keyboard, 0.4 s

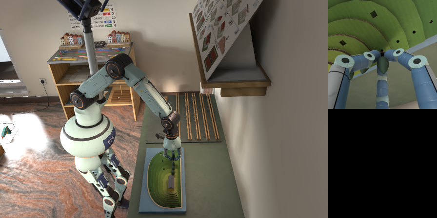R -7 984 954, 1 100 0, 88 -1 47, 9, tips 0 -12 146, 11 6 147, -11 6 147. Base. Camera 1909, -3 57 82, 100 6 0

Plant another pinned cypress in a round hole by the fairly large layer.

> d2 f9 s1 x9
